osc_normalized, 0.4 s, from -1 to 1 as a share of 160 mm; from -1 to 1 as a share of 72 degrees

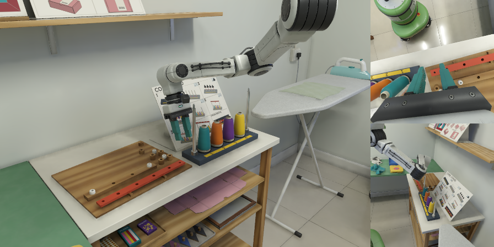R 702 5 954, -31 13 -94, 38 92 0, 36. Base. Camera 218 853 1396, 45 -81 -38, -88 -48 -2

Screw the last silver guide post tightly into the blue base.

[-0.013, -0.003, -0.084, 0.011, 0.062, 0.221, 0.22, 0.000, 0.000, 0.000]
